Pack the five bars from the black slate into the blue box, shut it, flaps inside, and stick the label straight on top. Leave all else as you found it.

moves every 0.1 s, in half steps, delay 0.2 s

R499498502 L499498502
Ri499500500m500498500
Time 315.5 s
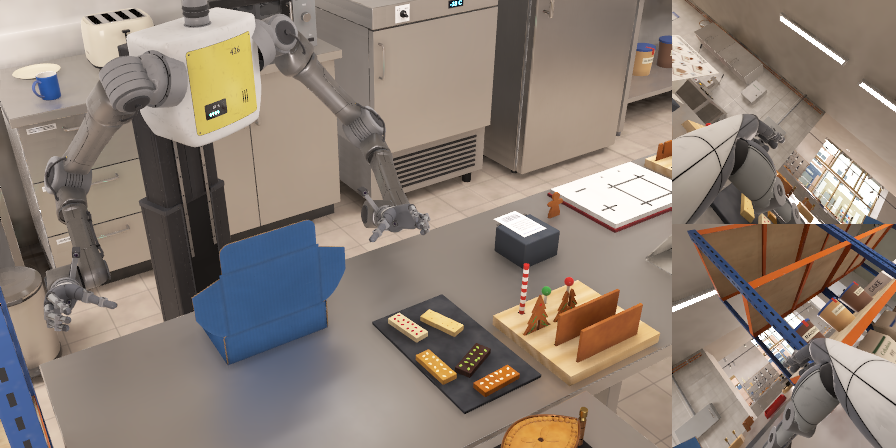C530 R362728562586497450452466419104t509490633i525612635m507613635r489613631e316711686 L527726629472489405411540522104t509510633i525388635m507387635r489387631e513715760

Ri497500500m499479498r500489501
Ri494500500m498453484r499455493
Ri493500499m500441458r499437468
Rm501458454r500446443
Rm502482466r501475449
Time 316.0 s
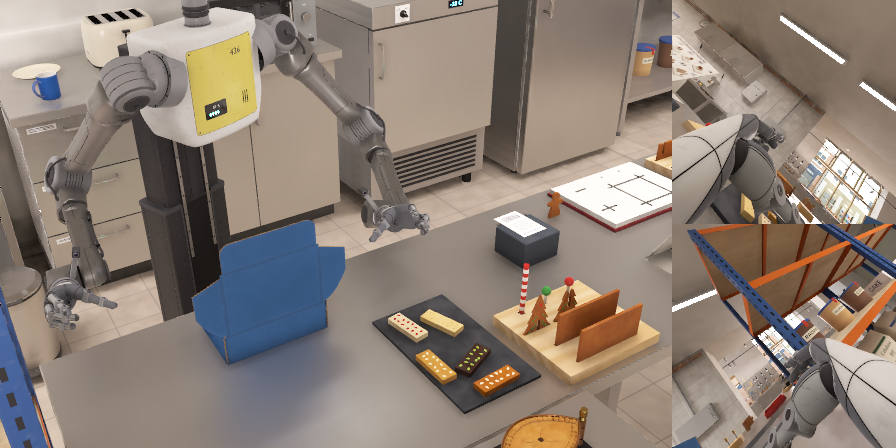C530 R362728562586497450452466419089t509490633i520612635m505577627r488583630e316711686 L527726629472489405411540522104t509510633i525388635m507387635r489387631e513715760

Rr501494476
Rm500498493r501499493
Rm500500495r501500497
hold
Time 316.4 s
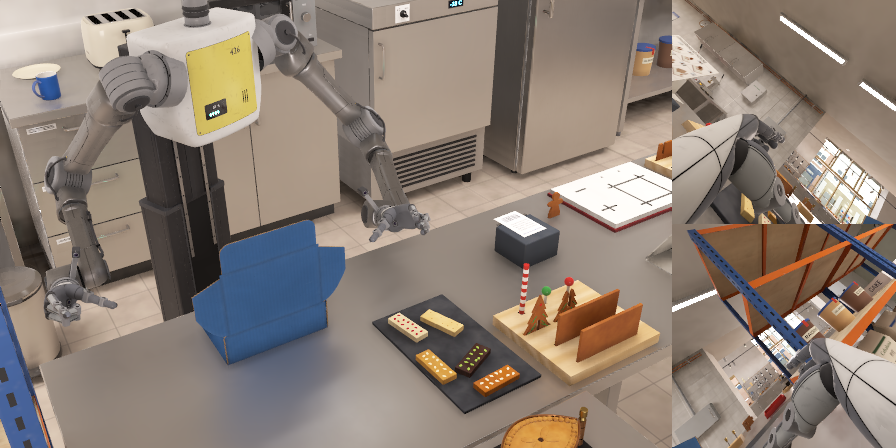C530 R362728562586497449452466419074t509490633i517612634m507547585r489543575e316711686 L527726629472489405411540522104t509510633i525388635m507387635r489387631e513715760

Rr500501498
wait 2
Li498500500m499509500r500503500
Li496500500m499532493r499526500
Li493500500m499556471r499558481
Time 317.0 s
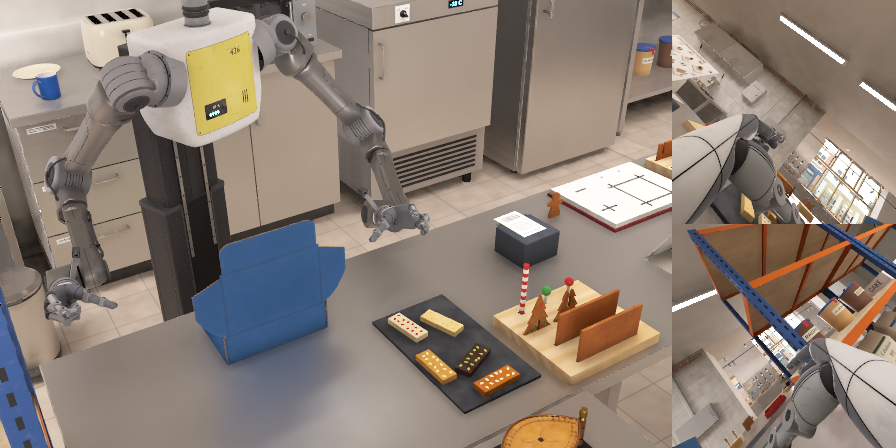C530 R362728562586497450452466419074t509490633i517612634m507548580r489544571e316711686 L527726629472489405411540522104t509510633i525388635m506388635r489387631e513715760

Li493500500m500552453r500563454
Lm502531454r501540446
Lr502514463
hold
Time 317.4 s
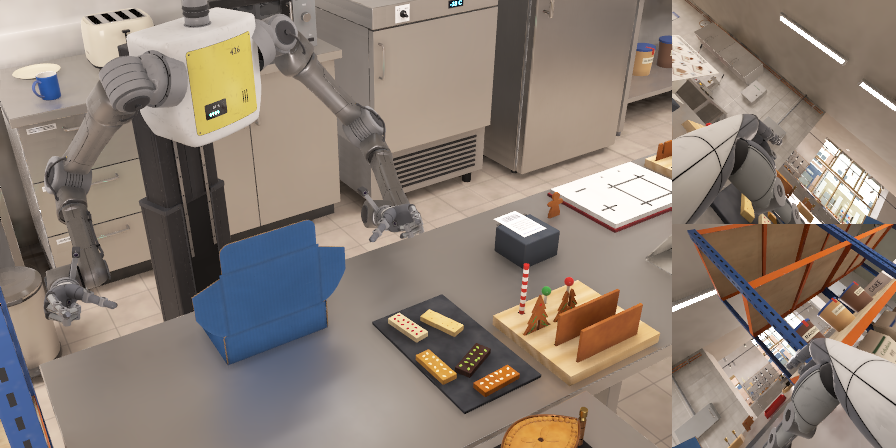C530 R362728562586497450452466419074t509490633i517612634m507548580r489544571e316711686 L527726629472489405411540522076t509510633i517388635m506448598r488452600e513715760

Lm500501497r501501493
Lr500499495
hold
hold
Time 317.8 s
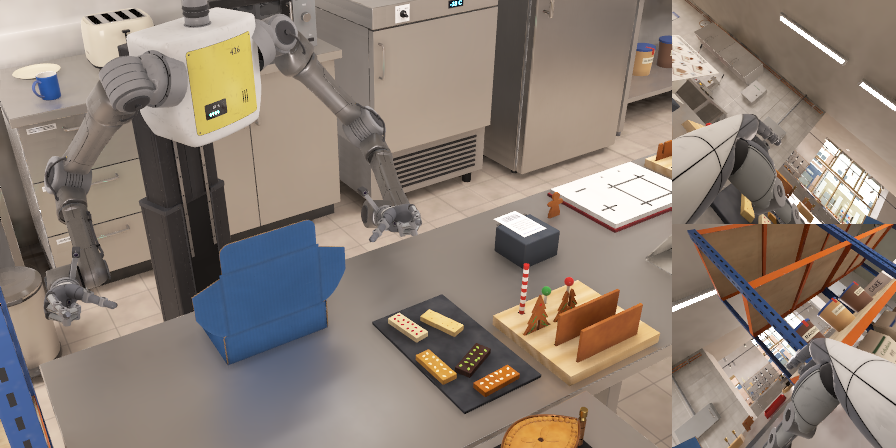C530 R362728562586497450452466419074t509490633i517612634m507548580r489544571e316711686 L527726629472489405411540522074t509510633i516388634m507453581r490458574e513715760

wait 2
L501494503499500502500
L505486503496500507500
L514472504492502516500
L523456505487504525500e516486500
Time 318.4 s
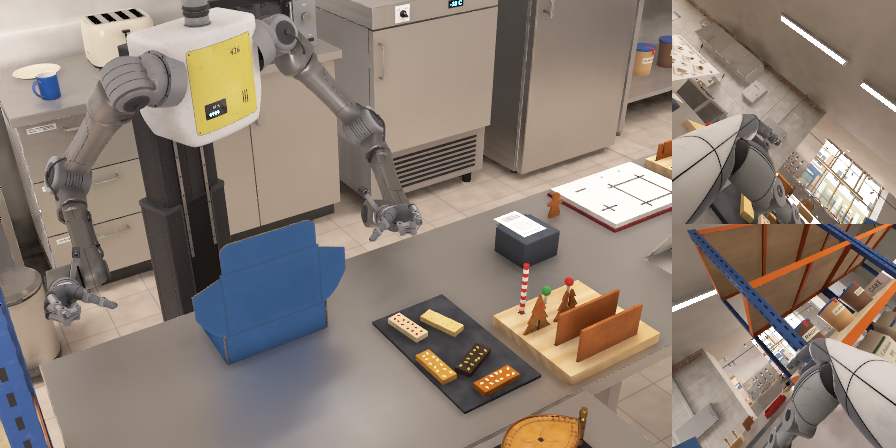C530 R362728562586497450452466419074t509490633i517612634m507548580r489544571e316711686 L528725629472488405410539521073t509510633i516388634m507453580r489456571e513715760

L531442507482504534500e522480502
L539432510480506541500e524478503
L547420512474508550500e525476506
L554410514470510557500e529472506
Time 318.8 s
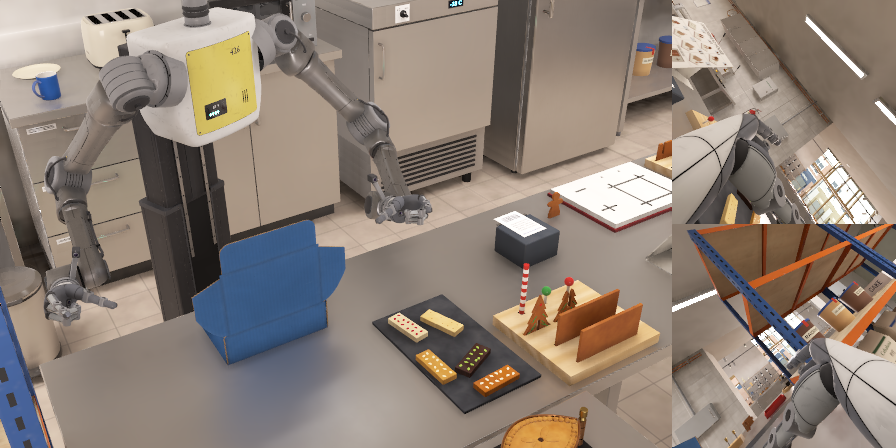C530 R362728562586497450452466419074t509490633i517612634m507548580r489544571e316711686 L534714630474472408404520521074t509510633i516388634m507453580r489456571e516713761

L561406519467512566500e532468505
L566406522462512573500e534462506
L567408524459514578500e534458506
L569410525456516583500e534456509
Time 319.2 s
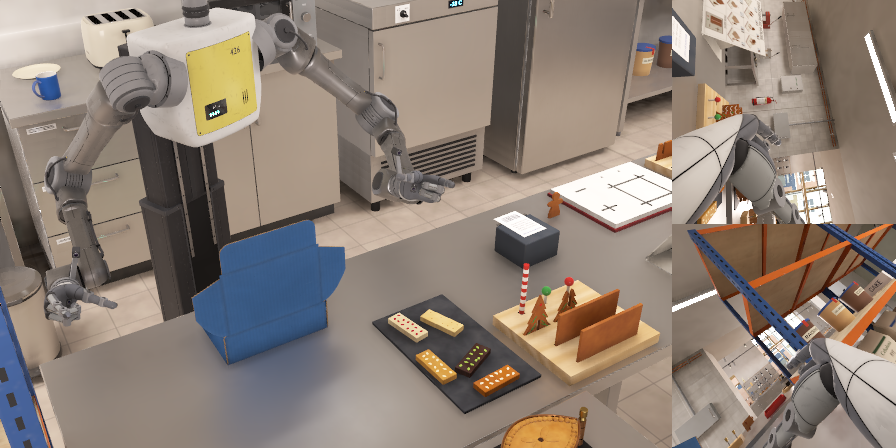C530 R362727562586497450452466419074t509490633i517612634m507548580r489544571e316711686 L547693634486443419406481529074t509510633i516388634m507453580r489456571e523706762

L570416527456518588500e536452510
L569428525456518592500e535448512
L562440521455518597500e533444511
L552452518453516600500e531442510
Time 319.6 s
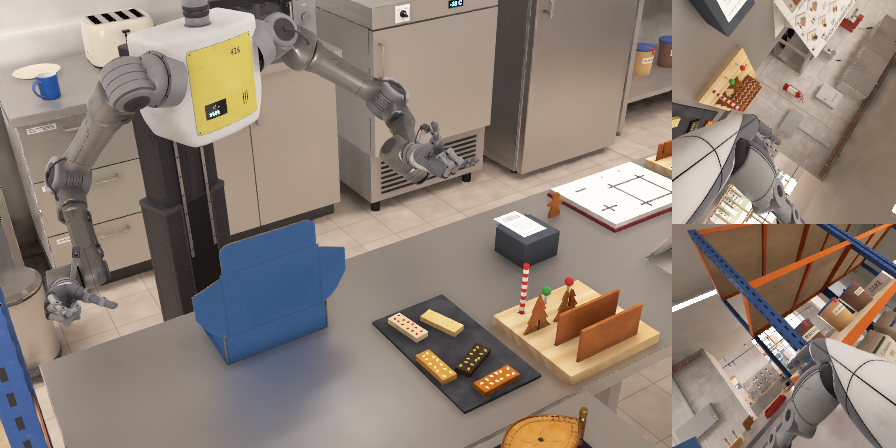C530 R362728562586497450452466419074t509490633i517612634m507548580r489544571e316711686 L565674640523422441439441553074t509510633i516388634m507453580r489456571e531696765

L543466514454514603500e531438514
L531478514458512603500e527436517
L521488515461508603500e525434520
L514494520464502602500e523430523
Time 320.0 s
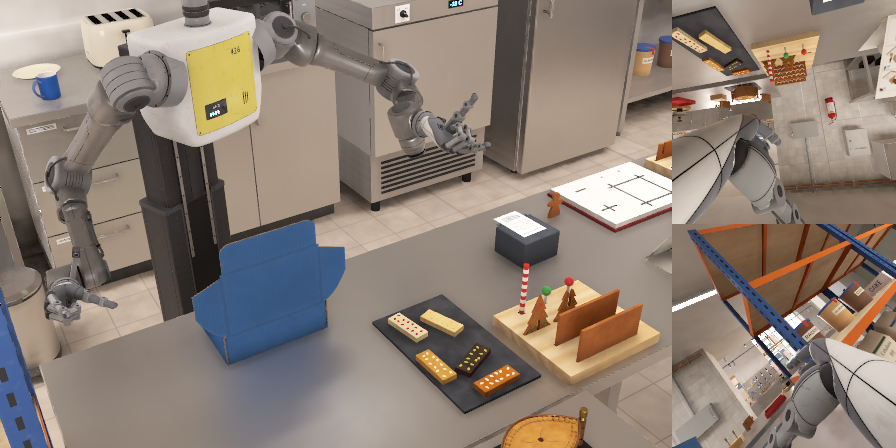C530 R362728562586497450452466419074t509490633i517612634m507548580r489544571e316711686 L578666644572443460497440580074t509510633i516388634m507453580r489456571e538683767

L510496530469494598500e518428528
L511496544473486591500e512424533
L511494556477478584500e508424537
L513492567484470577500e504422540
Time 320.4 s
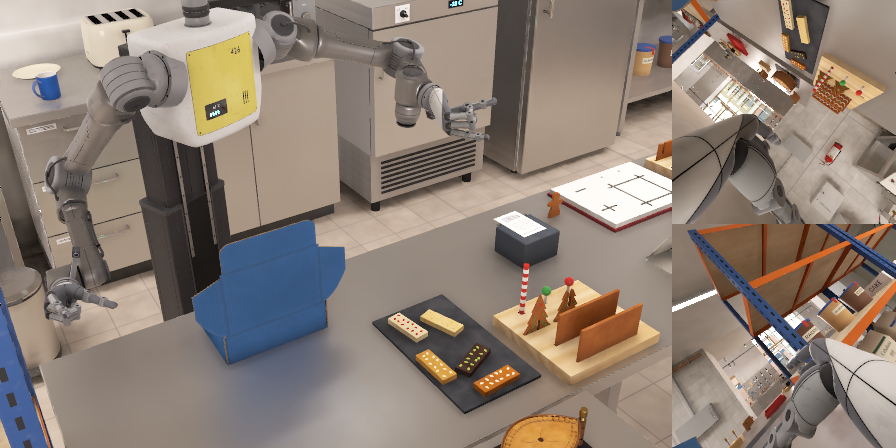C530 R362727562586497450452466419074t509490633i517612634m507548580r489544571e316711686 L583667650595500469530476592074t509510633i516388634m507453580r489456571e543668773

L513490576486464569500e498422541
L509486581489460561500e492428544
L504486582493460554500e490430539
Re500502500 L496486580495462546500e486436538
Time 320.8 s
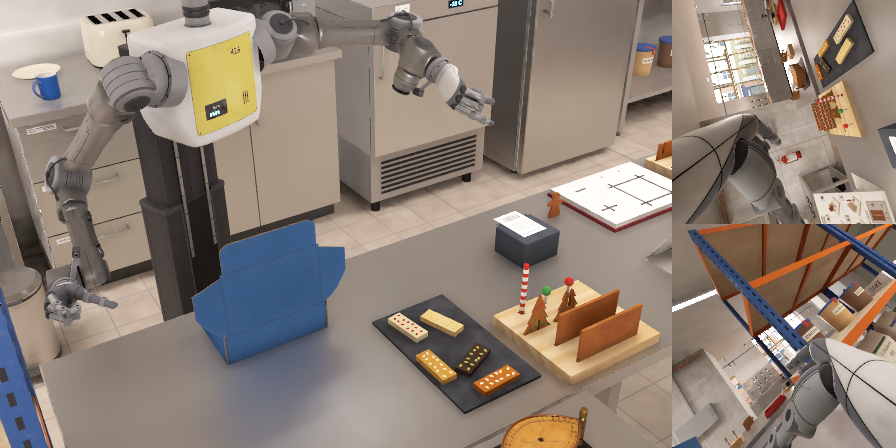C530 R362727562586497450452466419074t509490633i517612634m507548580r489544571e316711686 L586668666586549487513502599074t509510633i516388634m507453580r489456571e543651782

L491486572497464540500e485446533
L488484563496468533500e484452530
L486490554498472527500e484462526
L487490544499478521500
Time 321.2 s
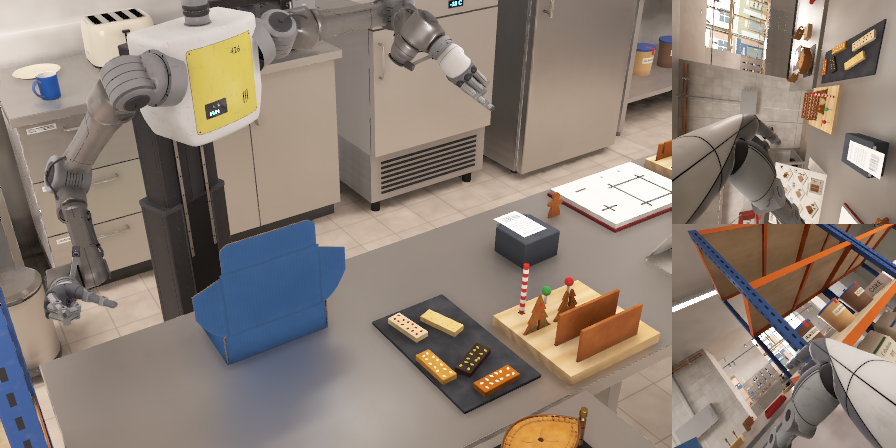C530 R362727562586497450452466419074t509490633i517612634m507548580r489544571e315711686 L584666683566575506484506598074t509510633i516388634m507453580r489456571e540637791

L487492532501484514500
L490494520501488510500
L494496510501494505500
hold
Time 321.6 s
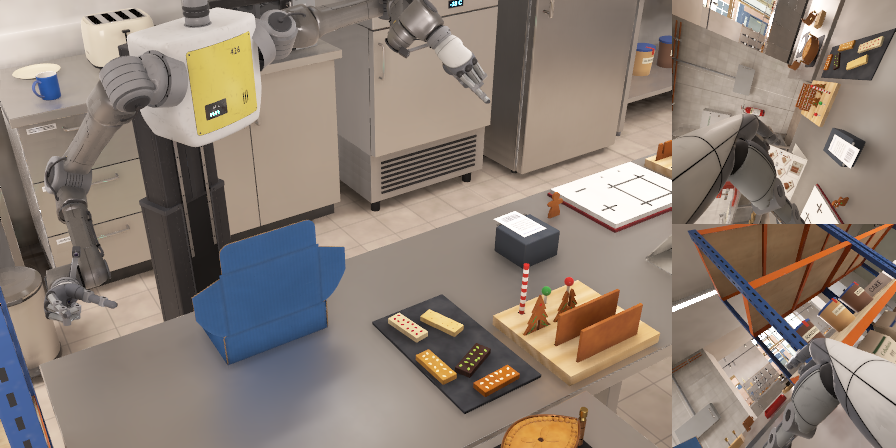C530 R362727562586497450452466419074t509490633i517612634m507548580r489544571e316711686 L581666692553584514468504595074t509510633i516388634m507453580r489456571e537631796

hold
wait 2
L496496502
hold
hold
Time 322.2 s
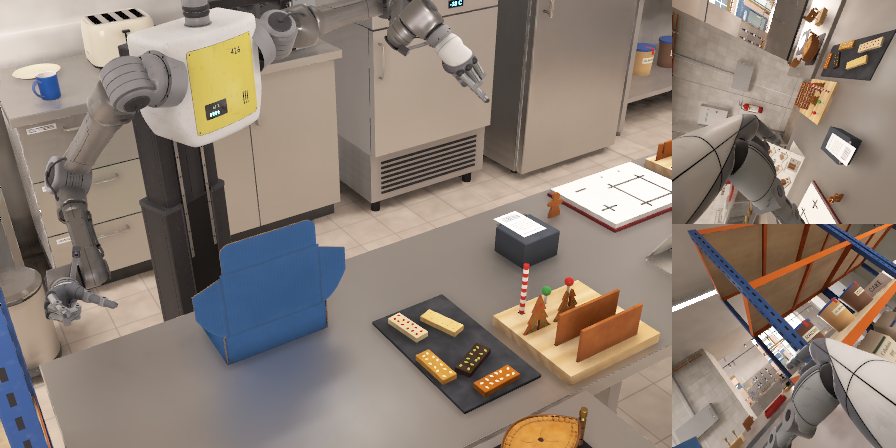C530 R363727562586497450452466419074t509490633i517612634m507548580r489544571e316711686 L581665693551584516467503594074t509510633i516388634m507453580r489456571e537630796

hold
hold
hold
hold
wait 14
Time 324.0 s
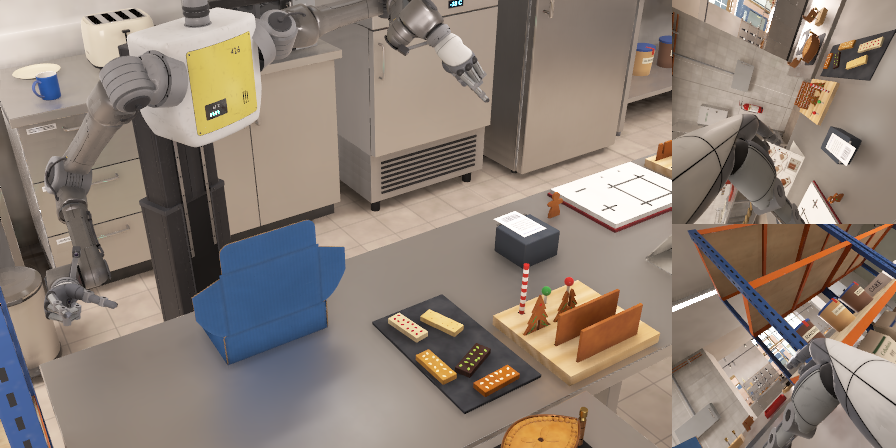C530 R363727562586497450452466419074t509490633i517612634m507548580r489544571e316711686 L581665693551584516467503594074t509510633i516388634m507453580r489456571e537630796

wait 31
B500503495
B499509488
B499515479
B499520470
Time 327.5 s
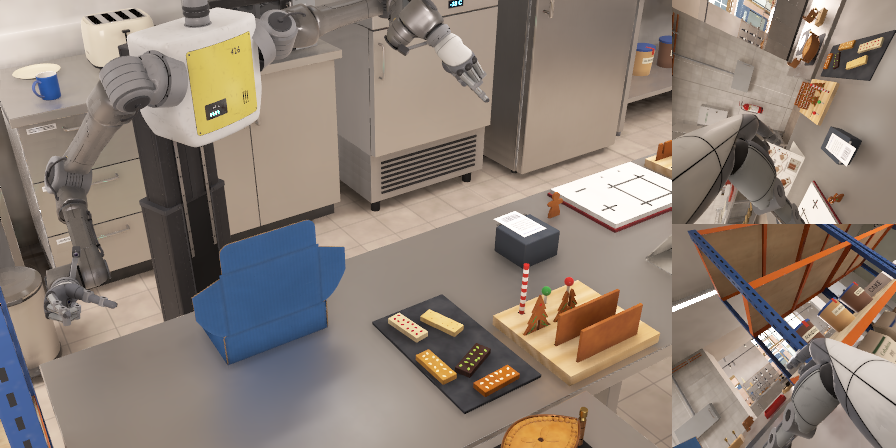C530 R362728562586497449451466420074t509490633i517612634m507548580r489544571e316711687 L581665692551584515467503594074t509510633i516388634m507453580r489456571e537630796

L501500505 B499526462
B499532454
B499537447
B498541441
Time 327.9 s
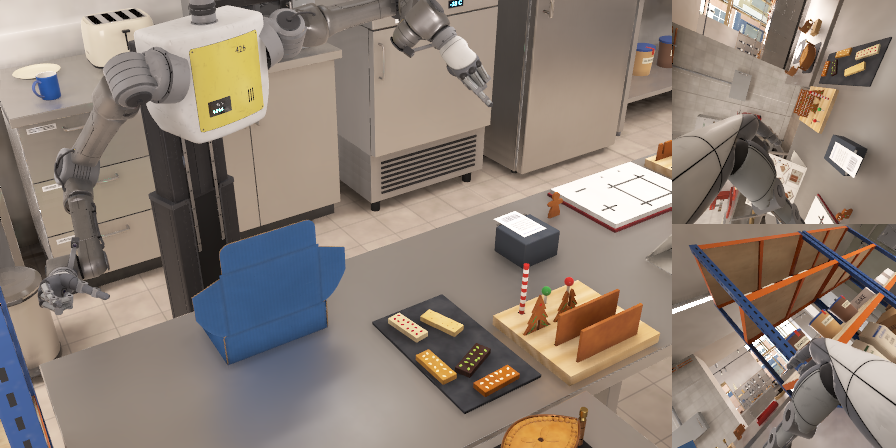C530 R354728573581497442444466424074t509490633i517612634m507548580r489544571e319711702 L583665683553584511476503597074t509510633i516388634m507453580r489456571e549630791

B498545435
B499549429
B500551426
B500553423
